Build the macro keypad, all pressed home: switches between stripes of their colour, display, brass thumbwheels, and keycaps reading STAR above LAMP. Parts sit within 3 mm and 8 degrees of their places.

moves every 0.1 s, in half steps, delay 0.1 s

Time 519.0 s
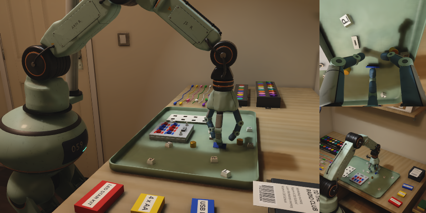C516 R545579441500600500558500419044t500470647i526515647m474515647e477467462

hold
R500500497
R498502496497500500500
R497504495
R498504493
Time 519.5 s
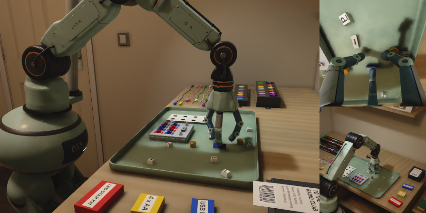C516 R545579441500600499558500419044t500470647i526515647m474515647e477467462

R496504492
R496504492
R498506493
R498508493
R498508496
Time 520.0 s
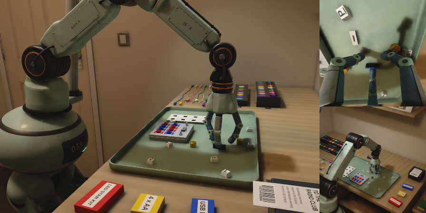C516 R544580438500600499558499419044t500470647i526515647m474515646e477467461

R498504496
R497502495
R497502495
R499502494
R498502493
